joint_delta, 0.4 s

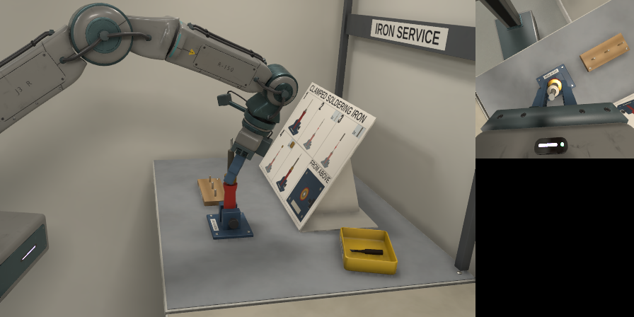R joints -29 50 -3 63 16 87 31, 551 317 128, -39 6 -92, 14 99 0, 26. Torso joints 488. Camera 630 -629 504, -7 94 -33, 100 8 3

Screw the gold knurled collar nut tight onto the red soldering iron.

R489396435703666282865475
